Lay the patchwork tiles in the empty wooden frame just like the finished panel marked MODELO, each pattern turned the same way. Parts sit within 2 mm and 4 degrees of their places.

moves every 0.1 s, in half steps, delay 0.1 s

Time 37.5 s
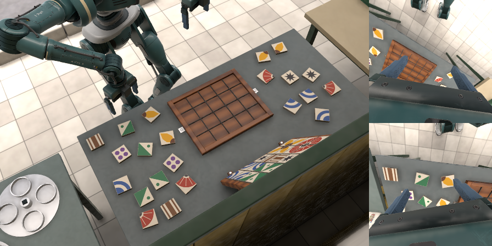C560 R435772429500600499564500577110e368684432 L503734499499600500563500577110e531689569

hold
B503502497
B512506490
B524511481
B535516472
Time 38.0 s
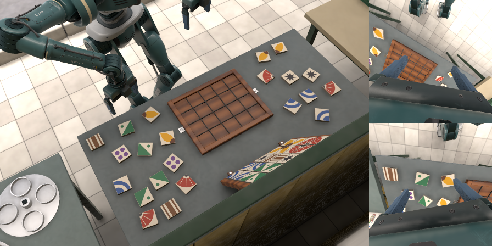C560 R436771429500600499565500576110e368684432 L505733497500600500565500576110e533689567

B545520463
B553523457
B557525454
B560526452
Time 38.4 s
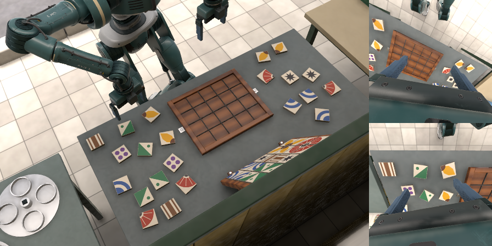C560 R443772421500600499573500568110e375684432 L519734481500600500573500569110e552689549

B558525452
B555524455
B549522460
B543519465
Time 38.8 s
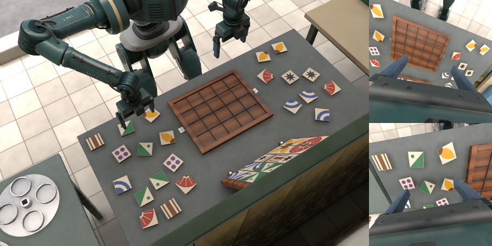C560 R450772411500600499581500559110e384684431 L533734462499600501581500559110e576689522

B533514473
B520509483
B509504492
hold
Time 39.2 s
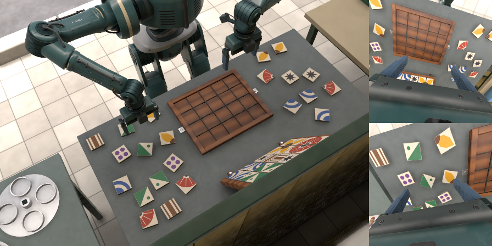C560 R453772404500600499586500551110e390684429 L540734447499600501586500552110e589689504

hold
hold
hold
hold
R498500500
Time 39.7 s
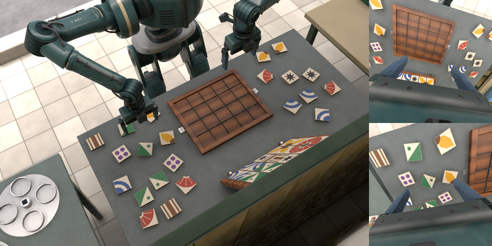C560 R453772404500600499586500551110e390684429 L540734447499600501585500552110e589689504

R491498495498502500500
R478494485498504502500
R462492478496508502500
R447492472494510501500
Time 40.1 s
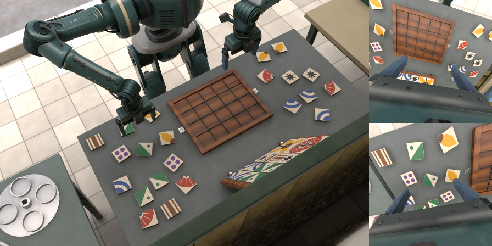C560 R450771402499600498587502550110e388684430 L540734447499600501586500552110e589689503

R437494473494512501500e442542532
R433498474494512501500e442556534
R434508478496512502500e446568532
R441516485500512502500e452580529
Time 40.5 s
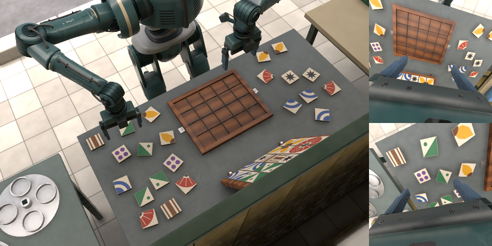C560 R436770396499600494591504542110e376693437 L540734447499600501586500552110e589689504

R453524492502508500500e463590524
R470530497504504500500e476592515
R488534501504500498500e493592509
R502536502506498499500e502590502 Le500504500
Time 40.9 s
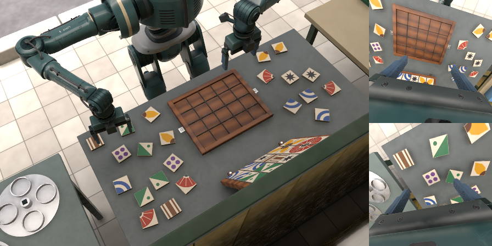C560 R428775395499600496593502537110e369712442 L540734447499600501585500552110e589689503

R516530502504496498500e513582495
R524524503504494500500e519570490
R524520503504494500500e521556488
R522512501502494500500
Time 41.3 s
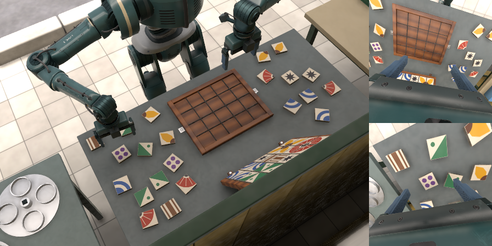C560 R431782395500600500592500540110e370729441 L540734447500600501586500552110e589689503

R514506500500496500500
R506502501
hold
R500500500
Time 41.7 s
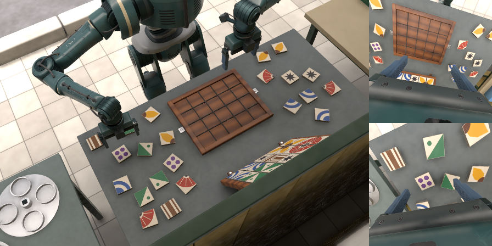C560 R433783395500600500591500542110e373734440 L540734447499600501586500552110e589689503

hold
R500500498500500500460 L502502502500498500460
R501502492 L510512515500492500500
R502504484 L523524531500482500500
R501506476 L538540551500472500500
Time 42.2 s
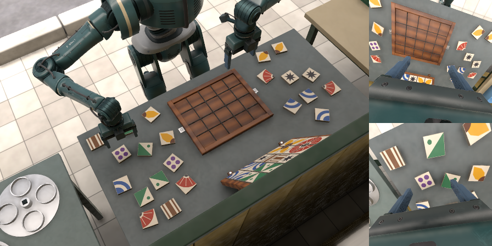C560 R433783394500600500591500542092e374735439 L542736449500600501583500555092e590689505

R501508470 L551550564500468500500
R502510466 L556556571500466500500
R502510464 L554556573500466500500e540526585
R500510464 L554556573502466500500e534526589
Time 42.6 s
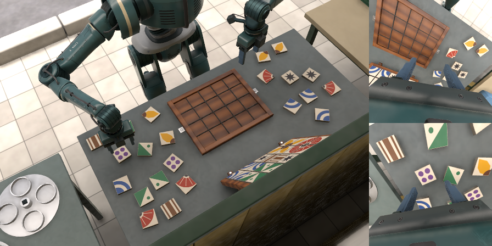C560 R434785388500600500591500542070e377740437 L552746463500600500568500574070e599695518

R500508464 L554554573502466500500
R500510464 L554556573500466500500
R502510464 L556556573500466500500
R502510466 L556554571500466500500
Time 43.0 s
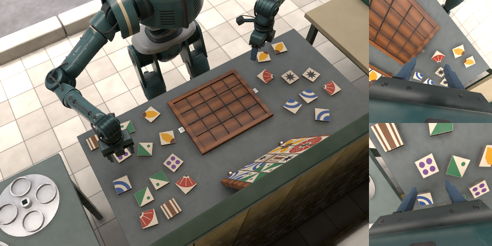C560 R433787380500600501591500542070e382743434 L564758478500600500547500588070e606702538

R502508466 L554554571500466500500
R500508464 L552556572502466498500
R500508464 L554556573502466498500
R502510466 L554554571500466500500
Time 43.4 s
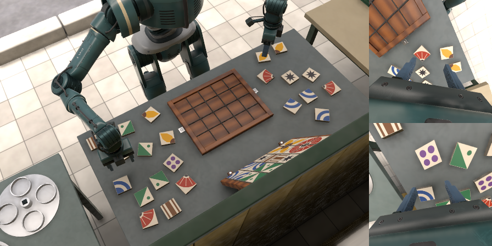C560 R434789372500600501591500542070e387746431 L575770494500600500523500597070e606710560

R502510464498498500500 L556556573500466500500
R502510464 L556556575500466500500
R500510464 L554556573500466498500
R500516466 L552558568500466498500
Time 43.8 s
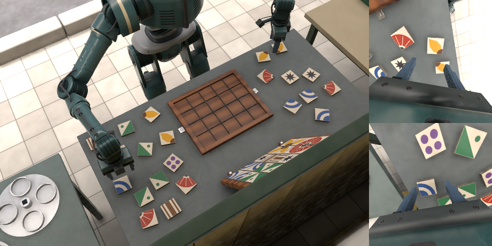C560 R434791366500600500590500543070e393747427 L586780507499600500501500600070e599716581

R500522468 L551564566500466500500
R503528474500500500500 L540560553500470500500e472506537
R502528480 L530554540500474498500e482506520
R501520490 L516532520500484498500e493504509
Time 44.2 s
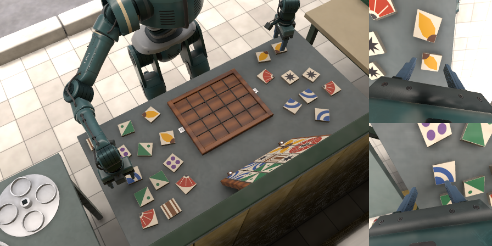C560 R434795359500600500590500543070e399748425 L596793521499600500477500597070e592717593

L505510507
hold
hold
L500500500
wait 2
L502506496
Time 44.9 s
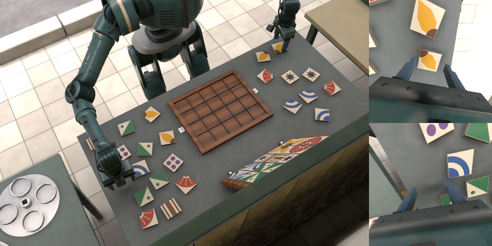C560 R434798358500600500590500543070e400749424 L598797523500600500470500595070e591718594

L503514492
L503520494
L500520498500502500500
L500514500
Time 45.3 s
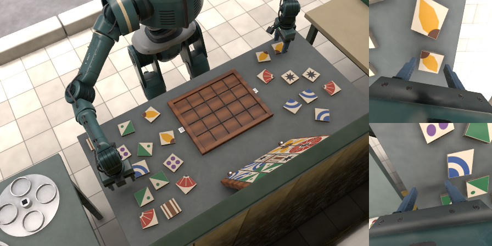C560 R434798358500600500590500543070e400749424 L598800522500600500470500595070e592717592

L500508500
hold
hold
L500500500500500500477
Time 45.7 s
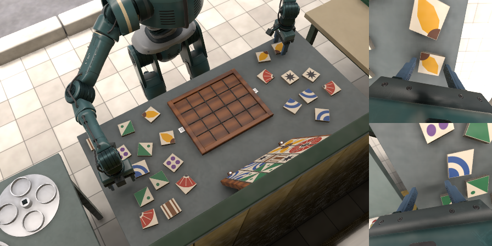C560 R434798358500600500590500543070e400749424 L598802522500600500471500596070e593717591

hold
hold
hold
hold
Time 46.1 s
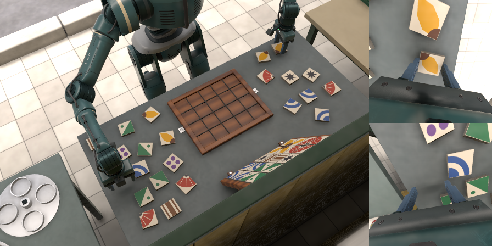C560 R434798358500600500590500543070e400749424 L598802522500600500471500596056e593717591

hold
R502484502
R505470507500502500500
R520474522
R535492542500504500500
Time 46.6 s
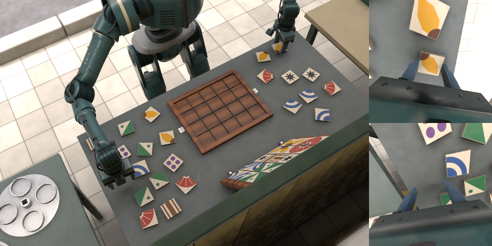C560 R435794359500600500591500542070e399748424 L598802522500600500471500596055e593717591

R548506556
R551514560500504500500
R546522552
R534524538502502498500
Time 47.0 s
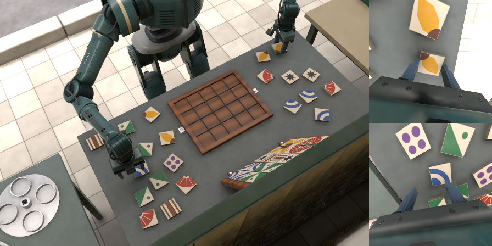C560 R444795369500600499592500540070e397751427 L598802522500600500471500596055e593717591

R518516520
hold
R500500500500500500500
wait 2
R500516502
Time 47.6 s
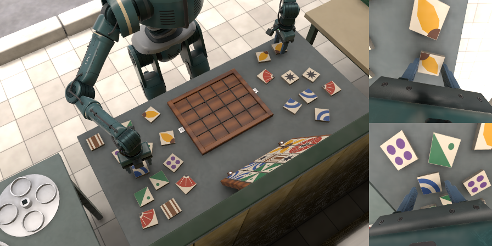C560 R448798374500600500592500539070e398754428 L598802522500600500471500596055e593717591

R500528502
R500524500
R500510500
R500504500
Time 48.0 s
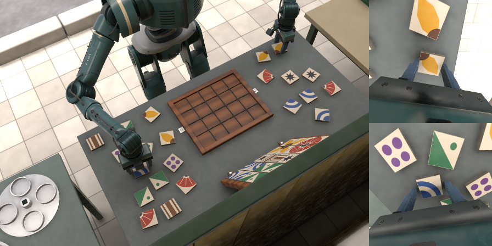C560 R448802374500600500592500539070e398755429 L598802522500600500471500596055e593717591

hold
hold
R500500500500500500477
hold
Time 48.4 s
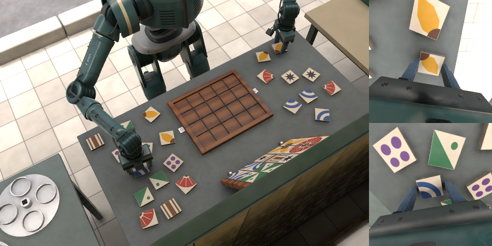C560 R448803374500600500592500539070e398755429 L598802522500600500471500596055e593717591

hold
hold
hold
hold
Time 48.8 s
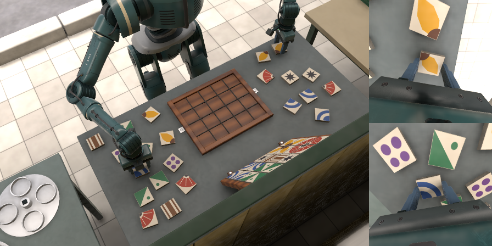C560 R448803374500600500592500539055e398755429 L598802522500600500471500596055e593717591

R502474502 L498476498500498500500
R507448509500498500500 L491452493500496500500
R523442529500496500500 L470448478500494500500
R542456551500496500500e499488494 L448460460500492500500
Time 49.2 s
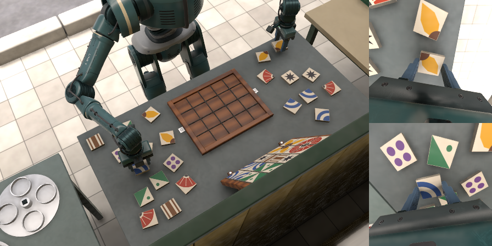C560 R450796376500600500592500540055e398754429 L597796521500600500469500595055e592717593

R560476569500496500500e503490492 L430478440500492500500
R569490580500494500500e509494491 L417492430500492502500
R572500587502494500500e519500490 L412500429500492502500
R573500585502494500500e526498485 L412500427498490500500
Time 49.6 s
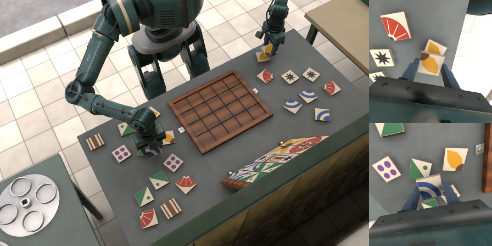C560 R463791391500600499590500543055e398752427 L581792509500600501463499593055e599717581

R574500587502494500500e534498482 L410500427498490500500e537494367
R574500587500494498500e542500481 L412500427500490502500e526494360
R574500587500496498500e549498479 L414498428500492502500
R574500587502496500500e559496477 L412500427498492502500
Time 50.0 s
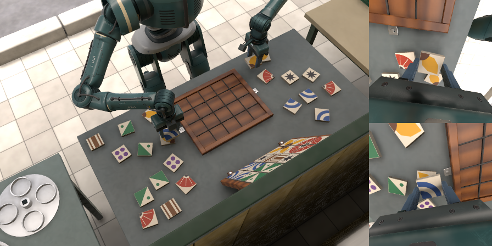C560 R477791407500600499589500546055e405752424 L565792495500600501458500591055e607716554

R571502583502494500500e565496477 L416504430498490500500
R564508576500494498500e563494481 L423508437498490500500
R553512563500496498500e553500490 L436510448500492502500
R539512545500496500500 L454510462500494502500
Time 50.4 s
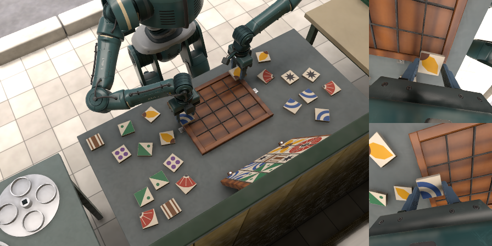C560 R493793426500600499587500550055e418751419 L545793479500600500451500587055e604717525

R519508524 L476508481
hold
hold
L500500500
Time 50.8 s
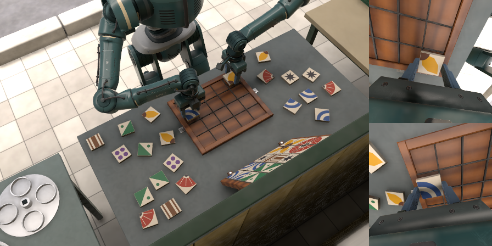C560 R497794431500600500586500551055e424752419 L541795476500600500449499586055e601719516

hold
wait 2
R500508500 L502504502
R500518500500502500500 L502510504
R500524500 L500518504500498500500
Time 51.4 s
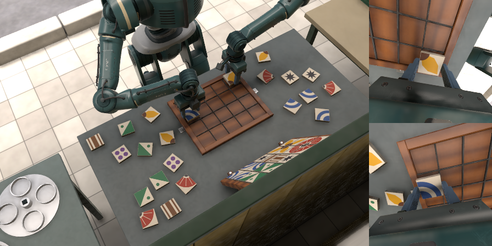C560 R497795431500600500586500551055e424753419 L541795476500600500449500586055e601719516

R500522500 L500522502
R500516500 L500518500
R500508500500500498515 L500510500500500500515
hold
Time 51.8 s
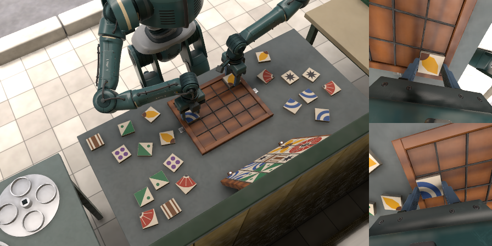C560 R497800431500600500586500550055e423754420 L541799476500600500449500586056e601722516

R500500500
hold
hold
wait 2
R496482498500504500500 L504480500
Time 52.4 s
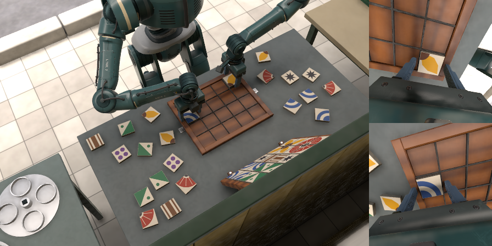C560 R497800431501600500586500550070e423754420 L541799476500600500449499586070e601722516

R491464493500510500500 L508464501500498500500
R474468479500516500500 L524470503498494500500
R454488462500522502500 L540490507500492500500
R436498446502524502500 L557500509500492500500
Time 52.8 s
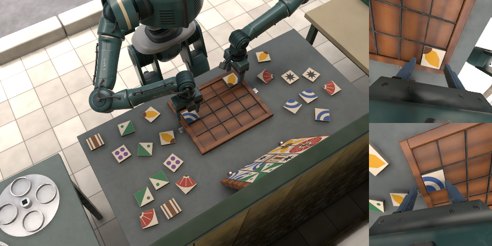C560 R493794427501600500591500543070e421752420 L544794477500600500446500584070e602719519

R425500437502524500500 L565500510500492500500
R419500434500524500500 L569500510500490500500
R419500434500524500500 L567500510500490500500
R421502434500524500500 L567500512500492498500
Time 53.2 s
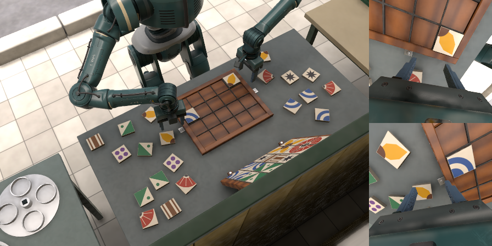C560 R477794414500600500597500526070e404747422 L558794479499600500441500581070e606718532

R421502432500524500500 L569500512500492498500
R425508437500524500500 L567508510500492500500
R428516439500524502500e456470517 L563516509500492500500e502496536
R443522453500520502500 L549522508502492500500
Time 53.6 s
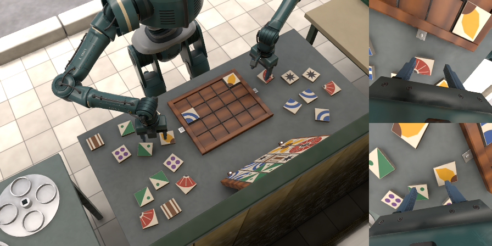C560 R460795401501600500600499508070e391741426 L572795481500600500436500577070e607717543

R460522465500516500500 L536524506500494500500
R478516481500510500500 L518516504500496500500
L506506503
hold
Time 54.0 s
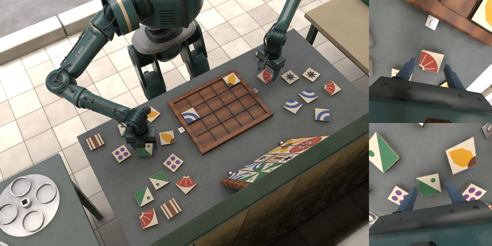C560 R452799394500600500600500498070e386738428 L579799482499600500433500574070e607718547

hold
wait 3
L498500500
hold
hold
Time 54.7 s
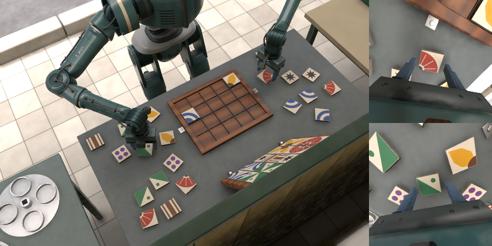C560 R453799394500600500600500498070e386738428 L578799482500600500433500574070e607718547

hold
R498512500500502500500 L498510498
R496522502 L496518498
R496520502 L498516498
R498508500 L500508500
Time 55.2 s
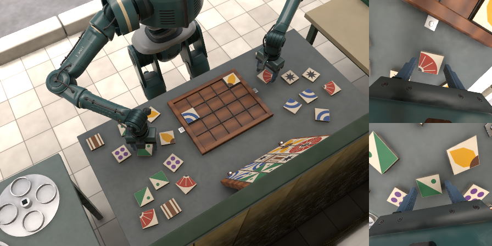C560 R452801394500600500600500497070e386739428 L578801482499600500433499574070e607719546

hold
hold
R500500500500500500477 L500500500500500500477
hold
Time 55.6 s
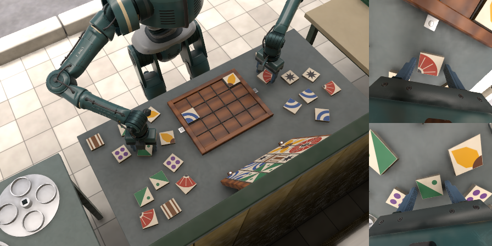C560 R452802394500600500600500497070e386739429 L578802482500600500433500574070e607719546

hold
hold
hold
hold
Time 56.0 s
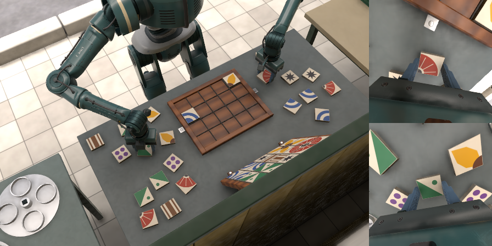C560 R452802394500600500600500497055e386739429 L578802482500600500433500574055e607719546

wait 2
R502476502500496500500
R509454505500492500500
R531450512498484500500 L500500500500500500490
R556462525500478500500
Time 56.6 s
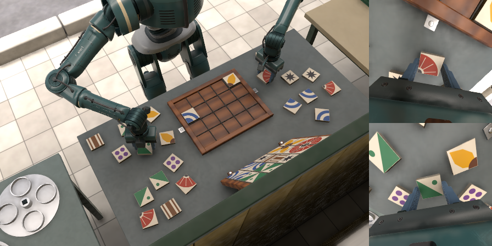C560 R453798395500600500600500500055e386738428 L578802482500600500433500574055e607719546

R576478535500476500500
R590492541500476500500
R594500541500476500500
R598500542500474500500
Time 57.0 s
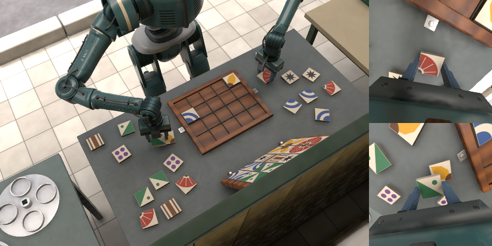C560 R468792402500600500599500517055e396742423 L578802482500600500433500574055e607719546

R598498542500474500500e587522476
R594498541500476500500e587516480
R590504541500476498500
R584508538500476498500
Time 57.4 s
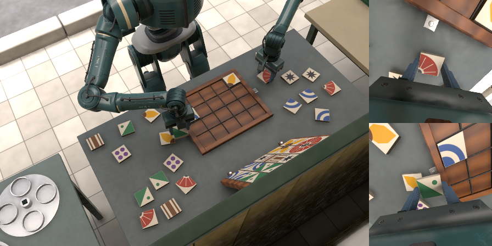C560 R486792409500600500594500533055e415748418 L578802482500600500433500574055e607719546

R569512530500478498500
R548512522500482500500
R525508513500490500500
hold
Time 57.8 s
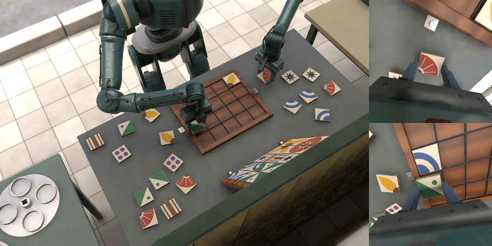C560 R503795417500600500587500549055e429751418 L578802482500600500433500574055e607719546

R500500500
hold
hold
R500514500
R502528500
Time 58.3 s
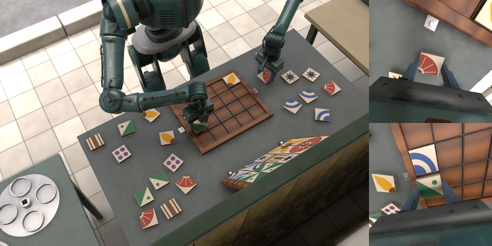C560 R504795418500600500586500551055e430751418 L578802482500600500433500574055e607719546

R502526500
R500512500500500500515
R500504500
hold
